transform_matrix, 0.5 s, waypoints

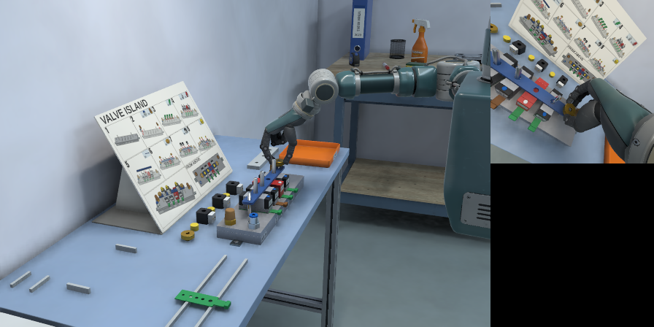R 558 -340 97, 1 1 -100, 99 16 1, 21, tips 15 28 124, 23 64 126, 6 65 125, -10 40 60, -21 40 54. Base. Camera 52 859 556, 42 -84 -34, -89 -45 -1
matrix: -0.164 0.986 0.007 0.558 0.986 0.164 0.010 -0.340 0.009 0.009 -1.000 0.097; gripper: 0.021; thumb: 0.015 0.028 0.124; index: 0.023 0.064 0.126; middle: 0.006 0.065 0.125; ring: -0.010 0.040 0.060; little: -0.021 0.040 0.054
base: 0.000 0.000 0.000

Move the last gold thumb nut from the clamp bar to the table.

matrix: -0.317 0.948 0.008 0.557 0.948 0.317 0.004 -0.341 0.001 0.009 -1.000 0.110; gripper: 0.006; thumb: 0.015 0.039 0.122; index: 0.023 0.057 0.124; middle: 0.006 0.057 0.122; ring: -0.010 0.041 0.058; little: -0.021 0.041 0.052
base: 0.000 0.000 -0.001
